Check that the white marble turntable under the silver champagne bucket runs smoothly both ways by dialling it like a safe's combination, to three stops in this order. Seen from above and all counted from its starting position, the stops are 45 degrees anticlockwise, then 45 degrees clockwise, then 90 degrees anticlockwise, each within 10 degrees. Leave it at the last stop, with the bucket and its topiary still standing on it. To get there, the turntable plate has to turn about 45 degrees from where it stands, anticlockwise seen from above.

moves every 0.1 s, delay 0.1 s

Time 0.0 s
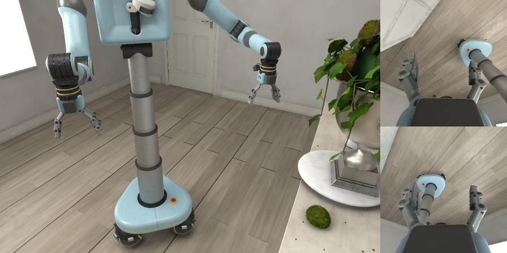C531 R411615429500600501403501475104e392584502 L583626516500600500403500475104e563564593

hold
R500501500 L500501500
R500504500e500504500 L500504500e500504500
R500508501e500509500 L500508500e501508500
R500513501e500514500 L500512500e501513501
R500516500e500517500 L500516500e501516500
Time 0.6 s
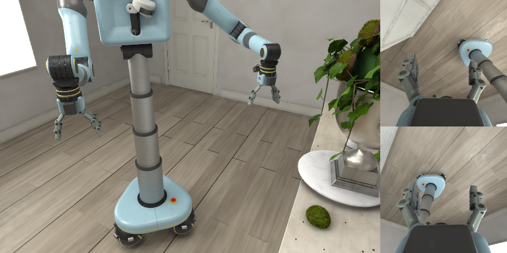C531 R411617429500600501403501475104e392585502 L583628516500600500403500475104e563566593

R500520500e500520500 L500520501e500520500
R500524500e500522501 L499524500e499523500
R500527501e499523502 L499526500e498525499
R499525501e499523501 L500525500e498524499
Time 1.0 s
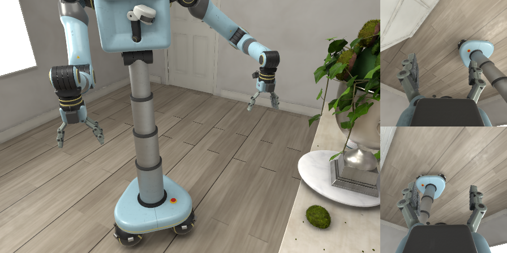C531 R411624429500600501403501475104e392593502 L583635516500600500403500475104e563574593

R499522500e500522500 L500522500e500522500
R500520500e500522500 L500521500e501521500
R500521500e500522500 L499521501e501521500
R500522500e500522500 L499522501e500522500
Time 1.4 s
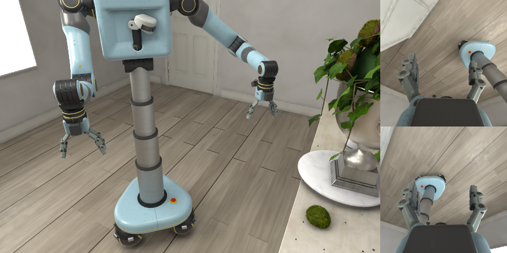C531 R411634429500600501403501475104e391602502 L583645516500600500403500475104e563584593

R500523500e500522500 L500522500e500522500
R500521500e500522500 L500521500e500522500
R500520500e500522500 L500520500e501520500
R500521501e500522500 L500521501e500521500
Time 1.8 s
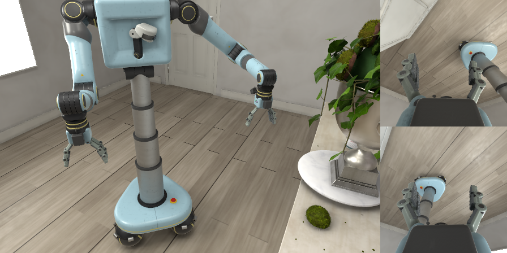C531 R411645429500600501403501475104e392611502 L583655516500600500403500475104e563593593

R499522501e500522500 L500522500e500521500
R499521501e500522500 L499521500e500521500
R500520500e500522499 L499520500e501520500
R500522500e500522499 L500521501e501521500
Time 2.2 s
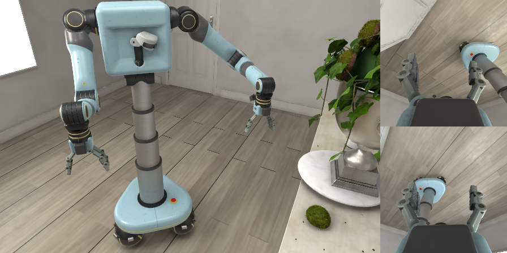C531 R411652430500600501403501475104e391620502 L583663516500600500403500475104e563601593

R500522500e500522499 L500521501e501521500
R500521500e500522499 L500520500e501520500
R500521500e500522500 L500521500e501521500
R500522500e500523500 L500522500e500521500
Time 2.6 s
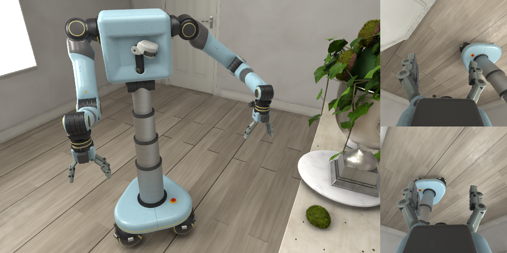C531 R411662429500600501403501475104e391630502 L583673516500600500403500475104e563610593

R500522500e500523500 L500521501e501520500
R500521500e500523500 L500520500e502519500
R500523501e500523500 L500522500e501521500
R500524501e500523500 L500522500e501521500
